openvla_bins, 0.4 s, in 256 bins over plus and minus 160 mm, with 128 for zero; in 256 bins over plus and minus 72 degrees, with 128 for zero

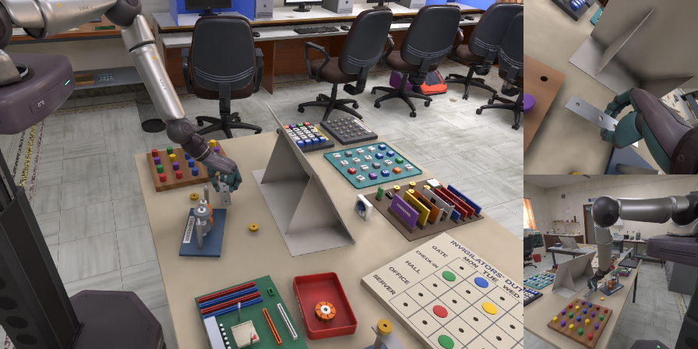R -115 41 1161, 2 87 49, 99 -7 9, 25, tips 15 24 124, 24 64 126, 6 65 125, -10 41 57, -22 41 52. Camera 749, 4 -82 -57

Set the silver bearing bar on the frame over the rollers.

128 128 128 128 128 128 27 128 128 128 128 128 128 128 128 128 127 129 127 128 129 127
